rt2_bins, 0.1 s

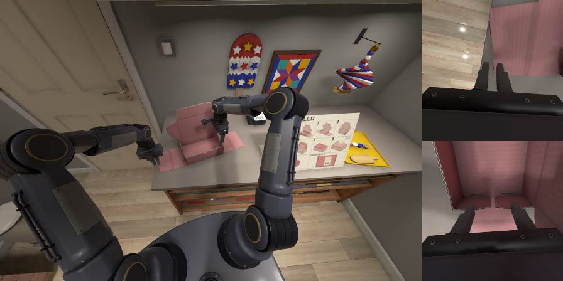R 553 -238 80, 1 0 -100, 99 11 1, 65. L 510 132 47, -6 0 -100, -11 -99 1, 13. Base. Head -18 50. Camera 45 -23 700, 61 -20 -77, -31 -95 0

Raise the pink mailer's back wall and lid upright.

0 128 128 128 128 128 128 103 128 130 120 128 129 132 255 128 128 128 128 128
